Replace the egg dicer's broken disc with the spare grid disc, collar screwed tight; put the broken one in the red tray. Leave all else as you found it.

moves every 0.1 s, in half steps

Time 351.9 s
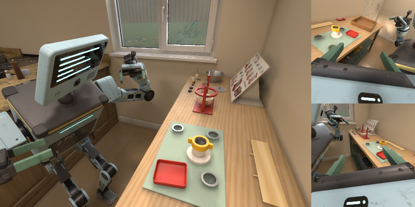C529 R421577331571510570569470434110e349641288 L468573445515530406401500485110e479628518

hold
R500496500 L500498500
R498488501e491486499 L498490501e497490503
R498480501e485472500 L498478501e495480504
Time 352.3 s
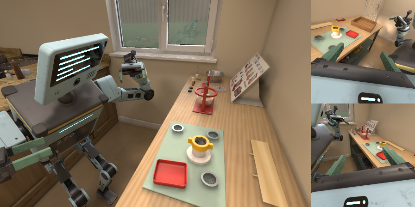C529 R421575331571510570569470434110e348640288 L468571445515530406401500485110e479627518

R498470501e486464501 L498470501e493470505
R500462500e489456500 L500462500e493464505
R500454500e491450499 L501454502e492454507
R500448500499500498500e492444497 L500446500499500498500e492446512
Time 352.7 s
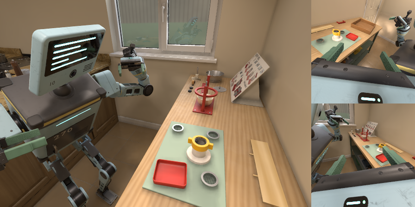C529 R421566332571510570569470435110e346630287 L468561445515530406401501485110e477618520

R500448500e495446498 L500450500e494450511
R500456500e496454500 L498458501e496458506
R500464500e494460502 L500462500e496464501
R500462500e494460502 L500462500e496462501
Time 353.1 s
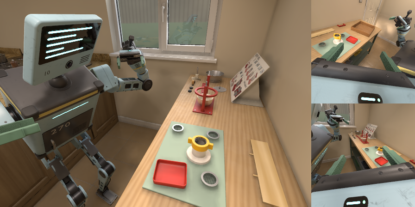C529 R421556332571510570569469435110e344619287 L467552445515530406401501485110e476608522

R500458500e496456501 L500460500e495460504
R500456500e496454501 L500456500e495458504
R500456500e496454501 L500456500e497456503
R500458500e494456502 L500458500e496460501
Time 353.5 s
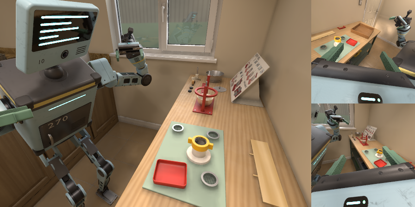C529 R421546332571509570569469435110e344609287 L467542445515530406401501485110e475598522

R498460501e494456502 L500458500e496460501
R498458501e494456502 L498458501e496460501
R500456500e494454502 L498458501e495458504
R500456500e494454502 L498458501e494460502
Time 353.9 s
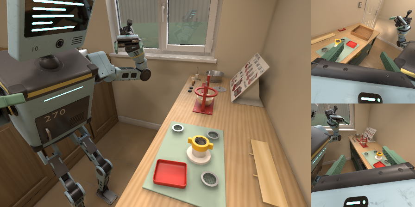C529 R421536332571509570569469435110e343599288 L467532446515530406401501485110e474589523

R500458500e493456505 L500458500e496460500
R498458501e491456505 L500458500499500498500e494462500
R498458501e491454505 L499458503e494462500
R500460500e492456507 L498460501e494462500
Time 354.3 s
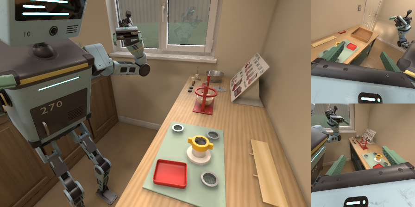C529 R421528332571509570569469435110e341589289 L467524446515529406401502485110e473579523

R502464499e491458510 L500462500e492464501
R500464500e487456511 L502462499e489464500
R500468500e484456513 L502466499501500502500e489468498
R503478497e484464515 L501478497e490478495
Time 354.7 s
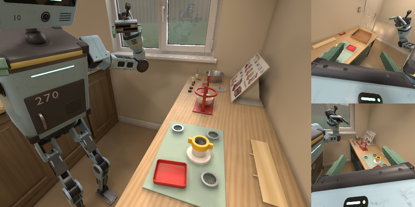C529 R421519332571509570569469435110e338579292 L467515446515530406401501485110e471572523

R505490496501500502500e489478511 L503488497e490488497
R504500499e493492505 L503498497501500502500e494494502
R502502499 L502500499
R500498500 L501498502
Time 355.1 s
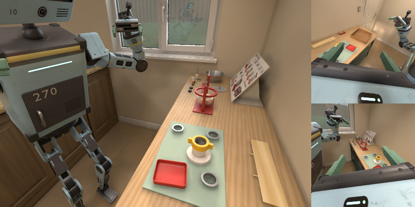C529 R422520331570510570569470435110e337577293 L468515445514530406401500485110e469571523

hold
hold
hold
B505504502
B513511506
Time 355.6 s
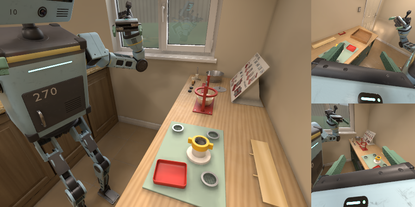C529 R422519331570510570569469435110e338576293 L468515445515530406401501485110e470570523

B523519511
R511500502501500502500 B531526514
B535530516
B536531517
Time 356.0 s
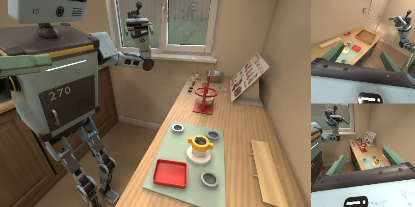C529 R443519335568510573572470437110e360576294 L484515451519530407402500480110e482570529

B534529516
B530525514
B523519511
B514511507
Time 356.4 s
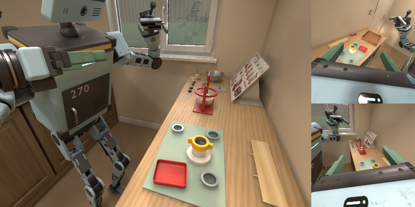C529 R465519341564510576575470441110e383576295 L501515458523530407403500476110e495570536

hold
hold
hold
hold
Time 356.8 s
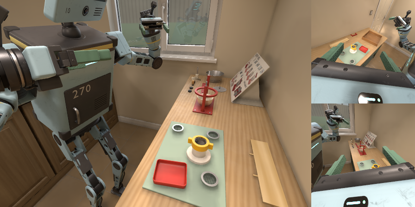C529 R465519341564510576575470441110e385576295 L501515459523530407403501476110e496570536

hold
hold
hold
R503510503501502502500 L501506491503504501500
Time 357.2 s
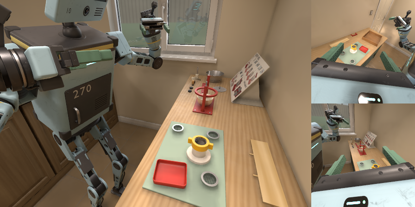C529 R466519341564510576575470441110e385576295 L502515459523530407403500476110e496570536

R515524505500506504460 L505518481507510502500
R530542510499510509460 L511534463513518501500
R537558513501514513460 L517544450520524501500
R542564514501516513463 L518546446522526500500
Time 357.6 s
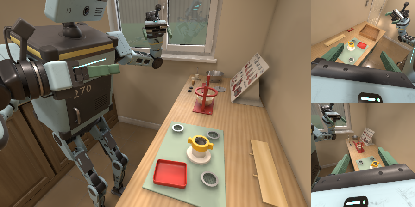C529 R472528343568514572572475436079e383578296 L504522451511540409401501488110e497568537

R540562514501516513500 L516546447520526501500e500454517
R540564514499518513500 L517546450520524501500e516464496
R541568516499518513500 L519548450521524498500e546492452
R544572515501518513500 L521550443521528498500e559510425
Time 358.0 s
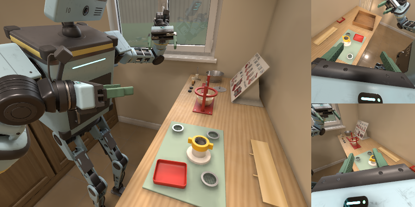C529 R481542347575521562566481427057e382581297 L508532440494554416400501508110e502562534

R549576515500520515500 L523554437523530498500e558510413
R551582516500522517500 L526558434525532492500e551500411
R555590519501522519500 L528564429528536489500e548496404
R556592521499522520500 L530564428528536489500
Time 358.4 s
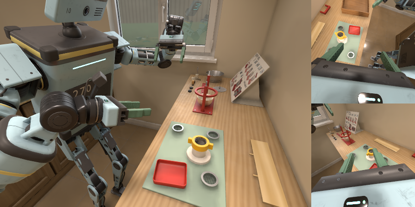C529 R492560351581531550555489417057e387586300 L514545425476569432406501534110e514563514

R557596521499524520500 L532566427527536487500
R557594519498524518500 L531564430526536484500e528486406
R555594519499524520500 L531564430525536482500e521464423
R554594522501524519500 L535566430525534482500e518452426
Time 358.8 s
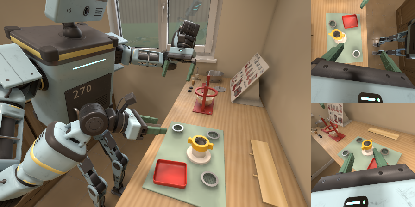C529 R503579355583541537543495410057e397594309 L521558411468582453418500557110e521559492

R550590519500522517500 L538564432522534481500e513454422
R550592517500520515500 L540564431519536478500e505462414
R544586515500514511500 L539560429517536476500e497472405
R537582513498508507500 L540562426516536475500
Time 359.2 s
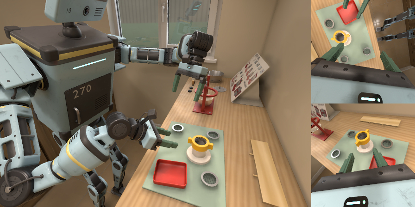C529 R516601360582551524528500404057e404602319 L530574394472594479439500579110e522551473

R529568508500504504500 L540562426515536473500
R521548505501502502500 L542560426513536473500
R514532503 L542562426511534472500
R505514502 L538562432507532474500
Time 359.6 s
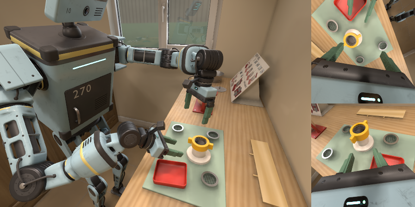C529 R521612362582553523526500404057e406606324 L539588377488599496463500593110e517548450

R500504500 L532556445505526479500
L523550459504518483500
L514540475500512489500
L506528489
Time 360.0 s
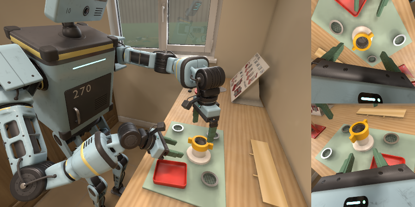C529 R521613362582553522526500404057e406606325 L544599368500600500478500598110e510549437

L503516497
L501506497500500500500
hold
hold
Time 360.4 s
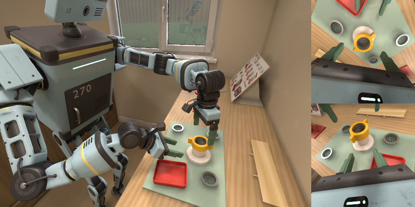C529 R521613362582553522526500404057e406606324 L544601368500600500479500598110e510550436

hold
R512506504 L498508501
R526514507 L497518499500500500478
R546522512 L497532499
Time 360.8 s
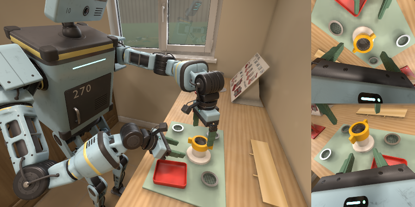C529 R524614363582553522526500404057e408606326 L544602368500600500479500598105e510551437

R558528516 L495542498
R558530516 L497544499
R550528513 L499540498
R533526508 L499530498
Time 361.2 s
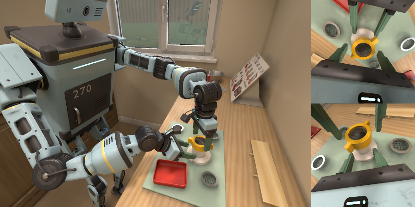C529 R536620366582553523526500404057e418605332 L544612368500600500478500598088e509555436

R517524504 L498522501
R505520502 L500512500
R501518502
R498522501
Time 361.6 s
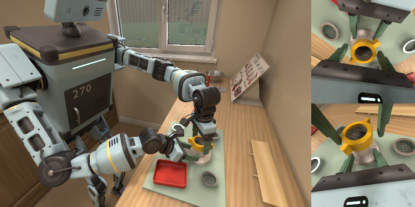C529 R539623367583552522526499404057e419605334 L543615367500600500479500598088e508557436

R497524499
L502502499
hold
hold
